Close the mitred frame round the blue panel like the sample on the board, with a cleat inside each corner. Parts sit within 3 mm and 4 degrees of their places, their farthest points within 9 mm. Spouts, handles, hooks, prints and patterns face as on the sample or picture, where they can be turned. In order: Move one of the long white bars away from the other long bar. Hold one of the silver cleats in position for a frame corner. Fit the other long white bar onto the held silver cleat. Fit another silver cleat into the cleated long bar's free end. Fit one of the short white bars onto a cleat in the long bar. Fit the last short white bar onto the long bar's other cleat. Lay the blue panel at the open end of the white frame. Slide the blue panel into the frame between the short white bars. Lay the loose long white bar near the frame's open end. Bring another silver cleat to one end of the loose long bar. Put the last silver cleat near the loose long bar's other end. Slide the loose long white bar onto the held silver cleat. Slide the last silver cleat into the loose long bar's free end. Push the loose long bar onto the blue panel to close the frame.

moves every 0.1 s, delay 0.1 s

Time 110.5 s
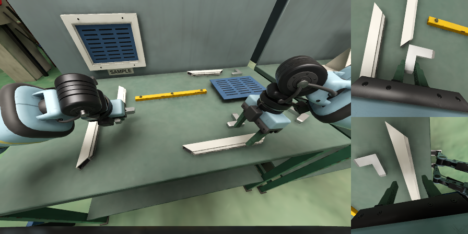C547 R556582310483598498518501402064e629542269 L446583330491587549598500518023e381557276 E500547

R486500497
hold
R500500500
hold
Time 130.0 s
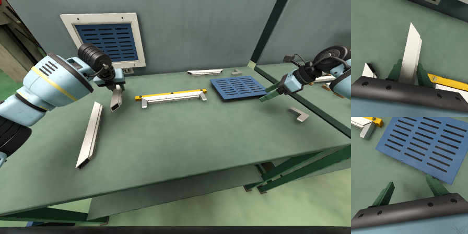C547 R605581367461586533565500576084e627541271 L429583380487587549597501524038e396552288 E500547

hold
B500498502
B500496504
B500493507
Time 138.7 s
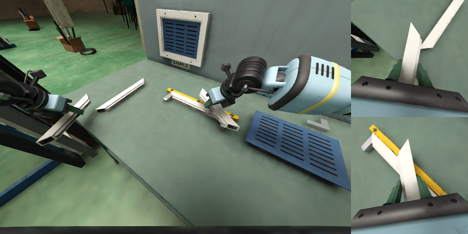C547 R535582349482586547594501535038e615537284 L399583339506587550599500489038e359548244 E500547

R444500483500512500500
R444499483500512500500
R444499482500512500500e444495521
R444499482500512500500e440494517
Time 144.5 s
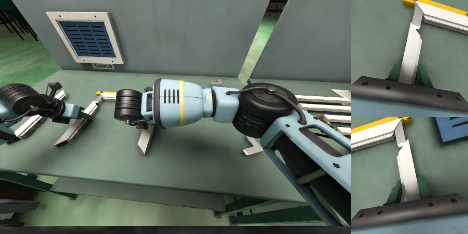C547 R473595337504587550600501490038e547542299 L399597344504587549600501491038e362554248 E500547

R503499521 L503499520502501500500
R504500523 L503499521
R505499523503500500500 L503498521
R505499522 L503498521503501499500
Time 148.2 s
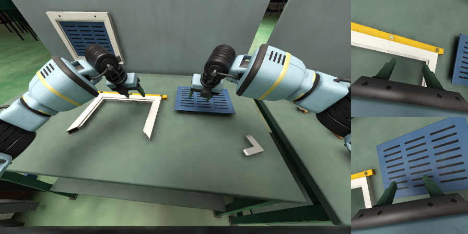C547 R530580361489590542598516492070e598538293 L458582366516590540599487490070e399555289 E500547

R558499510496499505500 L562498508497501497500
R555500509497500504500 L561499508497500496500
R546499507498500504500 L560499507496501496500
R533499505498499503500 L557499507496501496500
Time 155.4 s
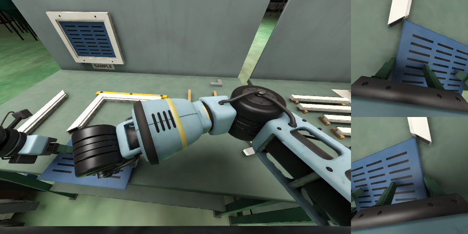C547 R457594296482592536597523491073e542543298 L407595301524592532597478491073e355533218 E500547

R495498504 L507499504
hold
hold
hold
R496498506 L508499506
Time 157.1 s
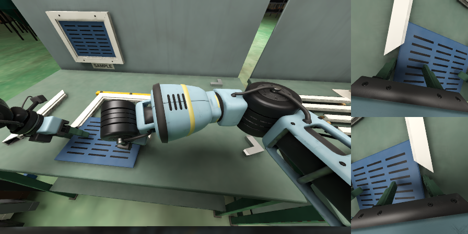C547 R461592311479591536596526492070e549542300 L407594317526591532597476490070e356546231 E500547

R502483500 L497482500
R500488500 L500487500
hold
R500500500
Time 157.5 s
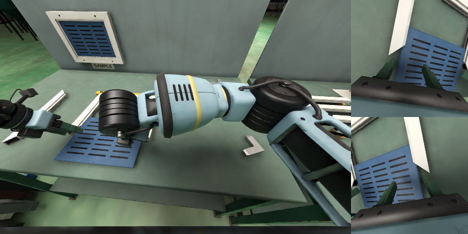C547 R463586311479591536596526492070e551539300 L405588317526591532597476490070e356544231 E500547

hold
R501498499 L500499499
R505492494498501498500 L506492497498502503500e501499507
R510486488494502494500 L513486493495504507500
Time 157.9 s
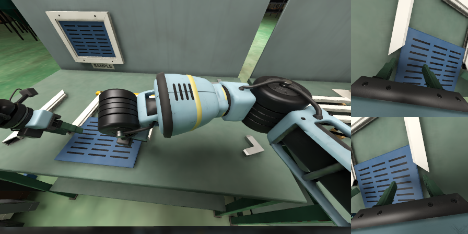C547 R463585310479591536596525492070e551539300 L406588317526591531597476490070e356544231 E500547

R517488478489504490500 L525489487492507512500
R522495472486505487460 L532496483490508515460
R521499475487505489460 L529498485491507515460
R516500481490504492460 L521499489493505512460
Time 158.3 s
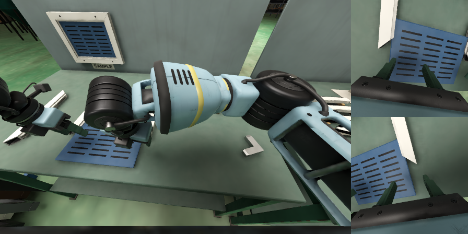C547 R470582302493597523598511485067e550535300 L415584312513597520598490483064e359549244 E500547

R508500489494502495460 L511500494496502506460
R502500497498501498462 L503500498499501501465
hold
L500500500500500500500
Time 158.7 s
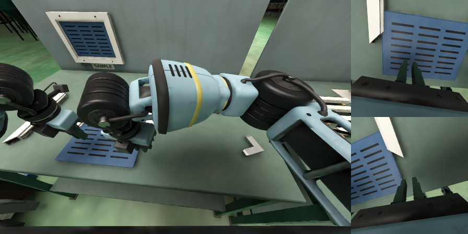C547 R474582297502599514598501480009e549536299 L421583309503599513598500479006e363552253 E500547

R500500500
hold
hold
B496502505
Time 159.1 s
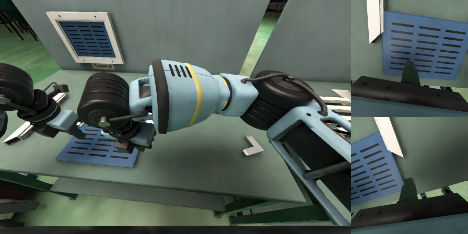C547 R474582297502599514598501480000e549536299 L421583309503599513598500479000e363552253 E500547

B486507519
B474512535
B468515541
B473513533
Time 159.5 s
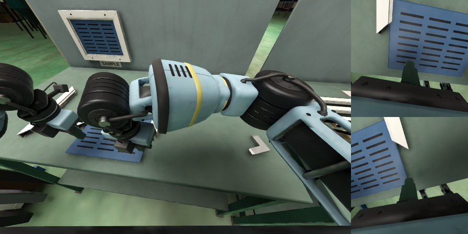C547 R474582296501599513598501480000e549535298 L421584308503599513598500479000e363552252 E500547

B487506516
hold
hold
hold
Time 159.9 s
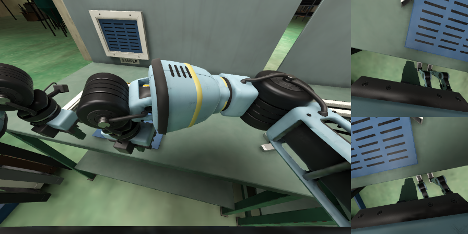C547 R474582297502599514598501480000e549536300 L421583309503599514598500479000e363552253 E500547

hold
hold
hold
hold
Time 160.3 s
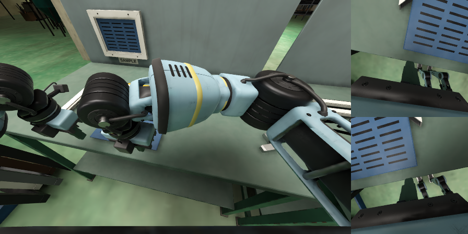C547 R474582297502599514598501480000e549536300 L421583309503599513598500479000e364552253 E500547

hold
hold
R500506500 L500506500
R500511500 L500511500
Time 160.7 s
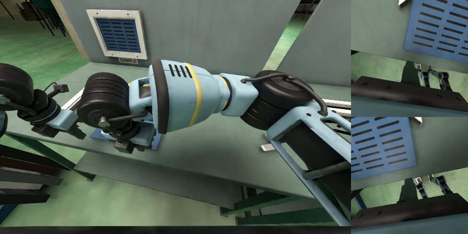C547 R474582297502599514598501480000e549536300 L421583309503599513598500479000e363552253 E500547

R500508500 L500508500
hold
R500500500
hold
R500502500 L500502500
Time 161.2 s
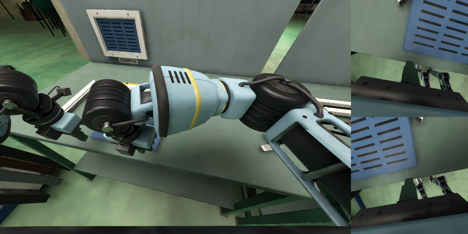C547 R474585297502599514598501480000e549537300 L421586309503599513598500479000e363553252 E500547

R500510501 L500510501
R501518502 L501518502
R501522502 L501522503
R502522502 L501522503
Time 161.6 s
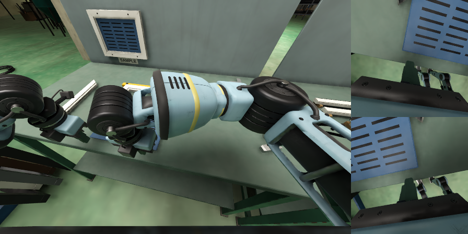C547 R474589297502599514598501480000e549539300 L421591309503599513598500479000e363554252 E500547

R502515506 L501515506
R503508510 L503508509
R503503514 L504503513
R503501516 L503501516
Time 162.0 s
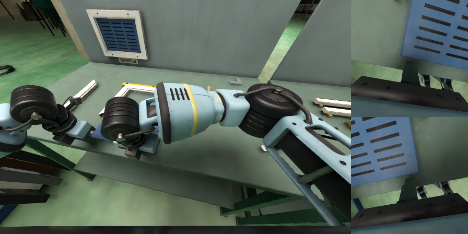C547 R475595300502599514598501480000e551543300 L422597312503599513598500479000e364557253 E500547

R504500521 L504500521
R506499526 L505499526
R507500529 L507500528
R506500529 L507500529
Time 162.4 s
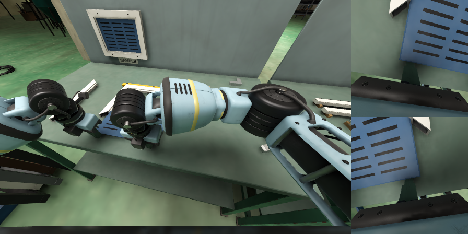C547 R477596308502599514598501480000e553543300 L424598321503599513598500479000e369560260 E500547

R505500528 L506500528
R505499528 L505500527
R506499527 L505500527
R506500527 L506500527
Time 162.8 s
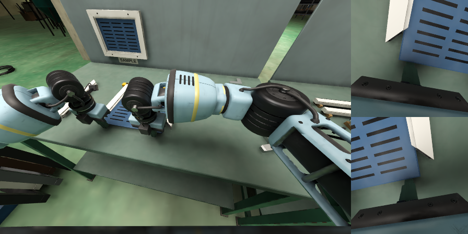C547 R479596321502599513598501480000e554543300 L427598333503599513598500479000e376561268 E500547

R506501524 L506500525
R504500520 L504500520
R503500515 L503500515
R502500510 L502500510
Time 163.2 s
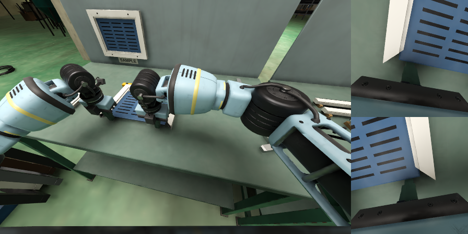C547 R481596331502599513598501480000e554542300 L429598343503599513598500479000e382562275 E500547

R502500508 L502500509
R501500508 L501500508
R501500505 L501500505
R501500503
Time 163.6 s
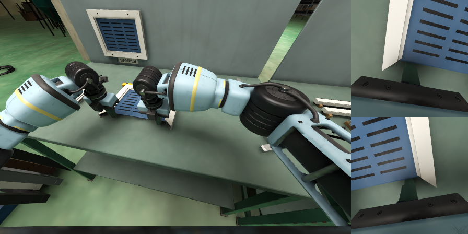C547 R482596335501599513598501480000e553542300 L430598347503599513598500479000e385561278 E500547

hold
hold
R500490499 L499493497
R500480496 L498485494500500500500
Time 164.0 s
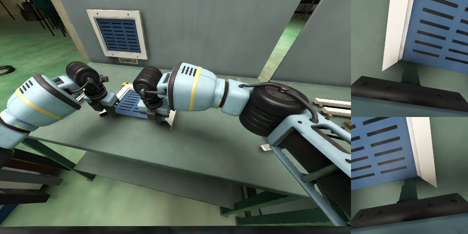C547 R482595335501599513598501480000e553542300 L430598347503599513598500479000e385561278 E500547

R505471496501500500500 L497475495
R514467499501498500500 L493470501501500500500
R532472503503495499500 L480474511504499499500
R548479506504492499540 L466484520506498499540
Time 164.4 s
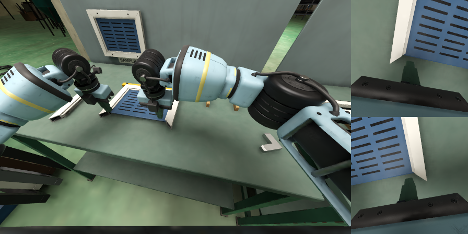C547 R486583334501599515598502482000e557537301 L427587347503599514598500479000e384557278 E500547

R557484507504491499540 L456493527508498498540
R559485507505490499540 L452497529510498498540
R559487506505490500529 L450499529510498499540
R559486506505490500500 L450499530510498499536
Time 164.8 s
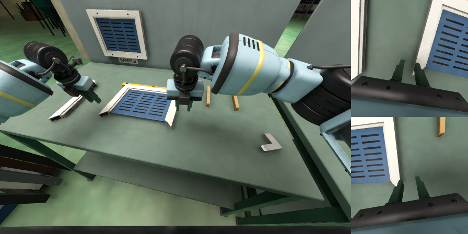C547 R511576337500597523600501497039e580533299 L408584358505596526598500482035e379554275 E500547

R560486507505490500500 L450500530510498499500
R560486507504490500500e552495475 L450500530510498499500
R560487506504490500500 L452499529510498499500
R559486506505491500500 L456499527509498499500
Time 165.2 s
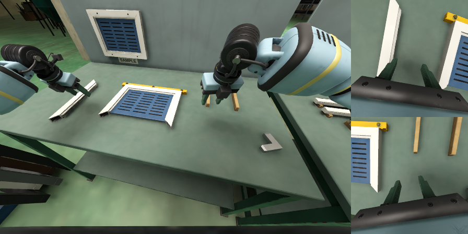C547 R537569340495595530599501512046e604531290 L386583371506592540599500485064e378553274 E500547

R559486507505491500500 L465500522507498499500
R559487507505490501500 L476500516506498500500
R557488507505490501500 L488500508
R554488506504491501500 L496499503
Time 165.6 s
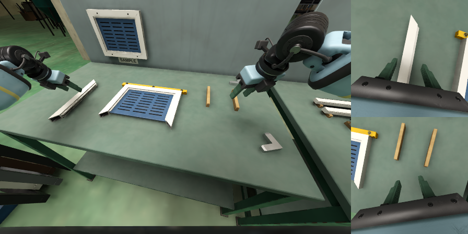C547 R563563343489592537596501526046e623533275 L372583379506587548599500487064e381551278 E500547

R545489505503493501500e520499475
R534492504503494501500
R518495502
hold
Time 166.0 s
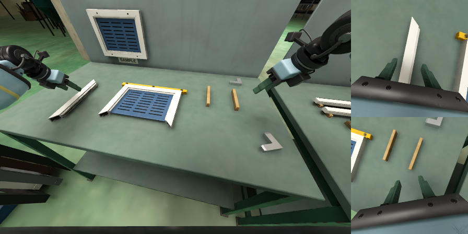C547 R581559345484590540593500536046e633533264 L372583380506587549599501487064e382550278 E500547

hold
hold
R500500500
L500506500
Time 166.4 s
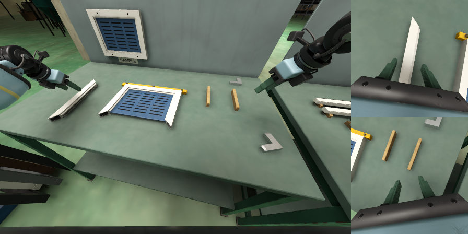C547 R581559345484590540593500536046e633533263 L372583380505587549599501487064e382550278 E500547

L500517500
L500524500501500499500
L500525501
L500521500
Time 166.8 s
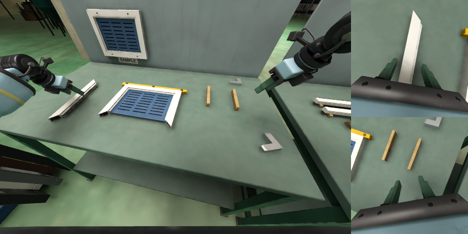C547 R581559345484590540593500536046e633533263 L372590380506587549599500487064e381553277 E500547

L501516500
L500510500
hold
L500501500
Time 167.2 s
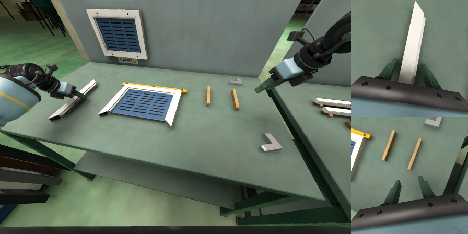C547 R581559345484590540593500536046e633533263 L372597380506587549599500487064e382556276 E500547

L500500500500500500464
hold
hold
hold
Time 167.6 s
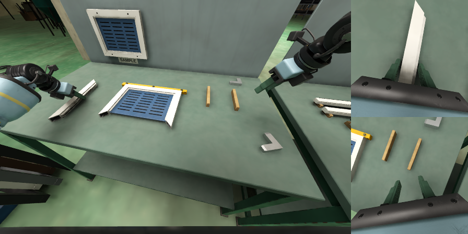C547 R581559345484590540593500536046e633533263 L372597380506587549599500487040e382556276 E500547

hold
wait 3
L500487500
L502474499500499500500
L508467493500495500500
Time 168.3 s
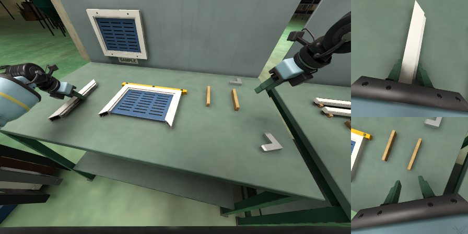C547 R581559345484590540593500536046e633533263 L372595379506587549599500487038e382556276 E500547

L516470485500490500500
L524481477500485500500
L530493471500482500500
L534499467500479500500
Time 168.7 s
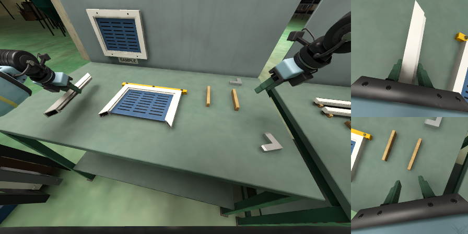C547 R581559345484590540593500536046e633533264 L378583374499587550600500502038e376554271 E500547

L539500463500476500500
L544500459500474500500
L546500457500472500500e504504503
L546500457499472500500e511504512
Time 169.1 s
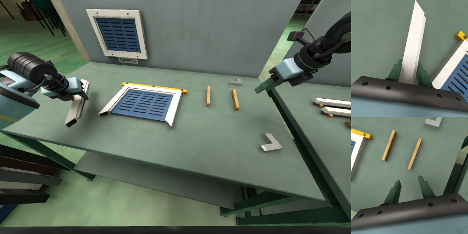C547 R581559345484590540593500536046e633533263 L395583358481586547593501537038e372557265 E500547

L546500457499472499500e515501518
L544500459499473500500e516494521
L538499465500477500500e515486521
L533500470500480500500e512473519
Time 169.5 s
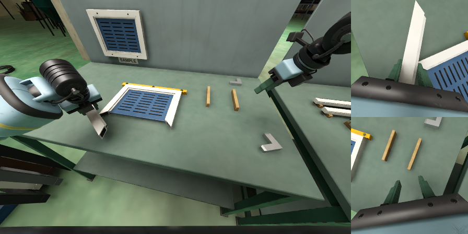C547 R581559345484590540593500536046e633533263 L414583339464586535570501572038e377557272 E500547

L533500470499480499500e513460520
L538499465499477499500e521452524
L539499462499476500500e527456524
L533498467499479501500e527467520
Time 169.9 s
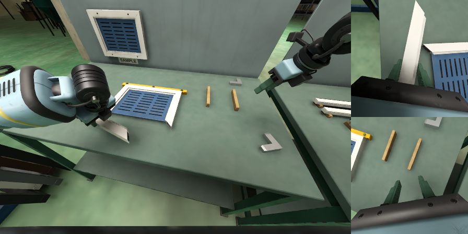C547 R581559345484590540593500536046e633533263 L429583325455586522543500590038e384542281 E500547

L524498477499484501500e523479515
L512500488499492500500e511491507
R500499500
L501499500
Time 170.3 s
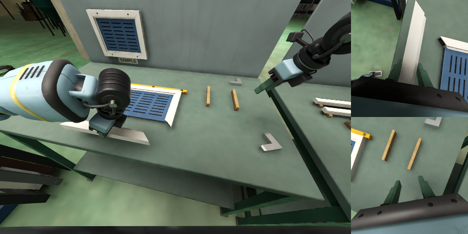C547 R581559345484590540593500536046e633533263 L439583315450586510521501598038e392532287 E500547

hold
L501502500
L500513499e500498500
L499522498e500497500
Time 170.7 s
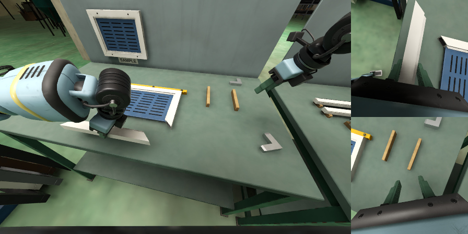C547 R581559345484590540593500536046e633533263 L439584315450586510521501598038e392533287 E500547

L499523499e502497501
L500521500e504497502
L500517500e504497502
L500512500501500500516e502497501
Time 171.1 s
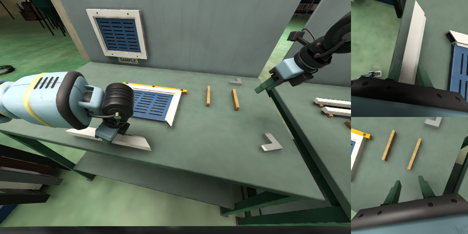C547 R581559345484590540593500536046e633533263 L439593314450586510521501598038e393531287 E500547

L500506499e500498500
hold
hold
hold
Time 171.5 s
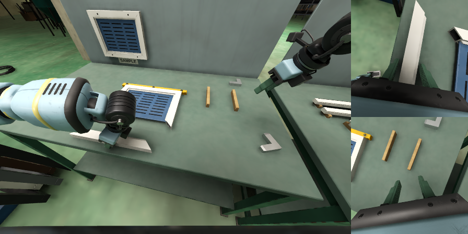C547 R581559345484590540593500536046e633533264 L439597315450586511521500598054e394531288 E500547

hold
Re500500501 L500488500e501487499
L499477501e503474497
L496471504499498499500e500467493
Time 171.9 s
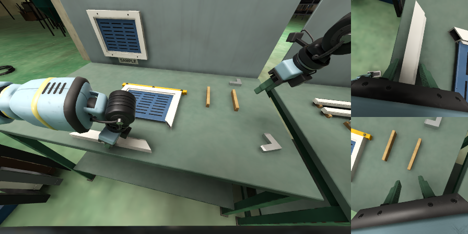C547 R581559345484590540593500536046e633533263 L439595314450586511521500598054e394529287 E500547

L489471509499495498500e493473489
L475481519499488496500e484488486
R500501500500500499500 L462492528499483494500
L457497533500481493500
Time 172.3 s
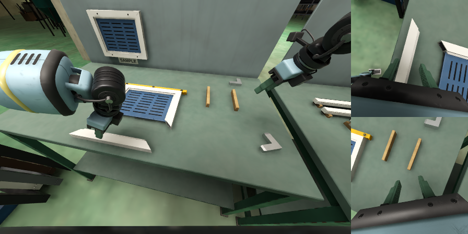C547 R581559345484590540593500536046e633533264 L433584319452588506512500599054e391518283 E500547

L456500533501480492492
L456501533501480493500
L456500533501480493500
L456500533502481493500
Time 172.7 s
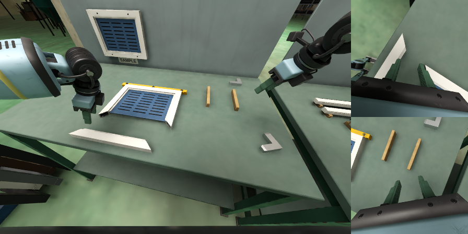C547 R581559345485590540593500536046e633533263 L414583333463592493482501598046e384522279 E500547

L456501533503481494500
L458501532504481494500e508505509
L461500530504482495500
L468500524504486496500
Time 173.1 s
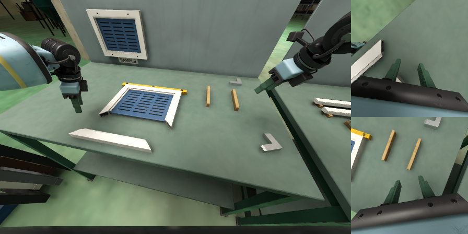C547 R581559345485590540593499536046e633533263 L395583347476596487454501589046e385525281 E500547

L478501518503490497500
L489501510
L497501504
L500500501500500501500
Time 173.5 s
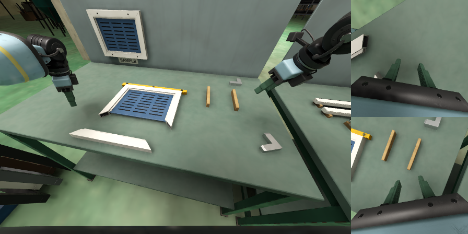C547 R581559345485590540593499536046e633533263 L385583355483598487441501581046e390528285 E500547

hold
hold
B501500499
B504497491
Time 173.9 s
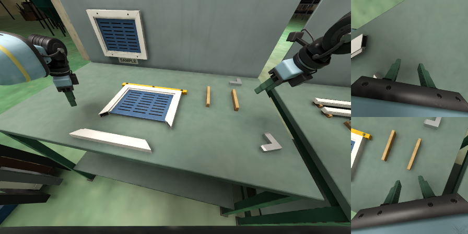C547 R581559345485590540593500536046e633533263 L385583355482598487441500581046e390528285 E500547

B509492476
L502500501500500500500 B515487459
B521483446
B524479437
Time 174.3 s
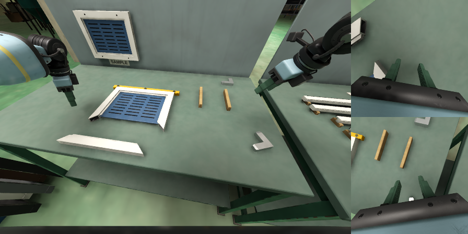C547 R582559345485590540593499536046e634533264 L385583355483598487441500581046e391528285 E500547

B525478433
B525479434
R500500499 B523481441
B518484451
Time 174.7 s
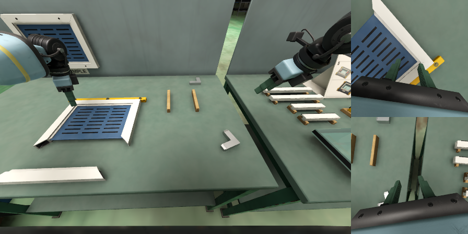C547 R581559345485590540593500536046e633533263 L385583355482598487441500581046e390528285 E500547

B513489465
B507495482
hold
B500500500
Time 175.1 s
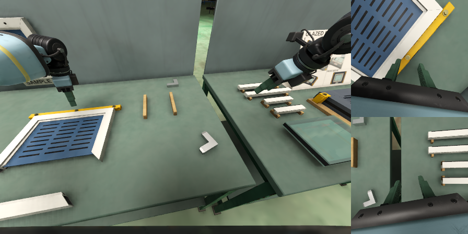C547 R581559345484590540593500536046e632533263 L384583355482597487441500581046e390528285 E500547

B500499498
B501498495
B503498493
B504498492
